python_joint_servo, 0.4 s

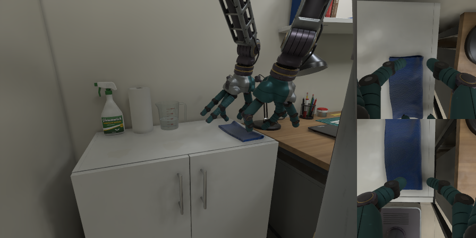R joints 9 52 -2 123 27 -24 47, 646 -225 857, 39 2 -92, 1 -100 -2, 51, tips 0 -41 232, 37 164 207, 0 38 235, -37 164 206. L joints -16 82 15 64 116 -43 -23, 830 -214 858, 28 -1 -96, 1 -100 1, 51, tips 0 41 232, 37 -164 207, 0 -39 235, -37 -164 207. Torso joints 234. Camera 32 289 1106, 94 -23 -27, -25 -97 -4
right.servo_j([0.163, 0.901, -0.042, 2.153, 0.480, -0.426, 0.821])
right.gripper.move(0.051)
right.move_thumb(0.000, -0.041, 0.232)
right.move_index(0.037, 0.164, 0.207)
right.move_middle(0.000, 0.038, 0.235)
right.move_ring(-0.037, 0.164, 0.206)
left.servo_j([-0.286, 1.437, 0.265, 1.113, 2.021, -0.749, -0.393])
left.gripper.move(0.051)
left.move_thumb(0.000, 0.041, 0.232)
left.move_index(0.037, -0.164, 0.207)
left.move_middle(0.000, -0.039, 0.235)
left.move_ring(-0.037, -0.164, 0.207)
torso.move(0.234)

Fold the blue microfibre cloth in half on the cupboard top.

right.servo_j([0.159, 0.737, -0.058, 2.287, 0.470, -0.402, 0.797])
right.gripper.move(0.090)
right.move_thumb(0.000, -0.060, 0.232)
right.move_index(0.037, 0.163, 0.207)
right.move_middle(0.000, 0.058, 0.235)
left.servo_j([-0.258, 1.256, 0.257, 1.309, 2.007, -0.723, -0.409])
left.gripper.move(0.090)
left.move_thumb(0.000, 0.061, 0.232)
left.move_middle(0.000, -0.058, 0.235)
left.move_ring(-0.037, -0.165, 0.207)
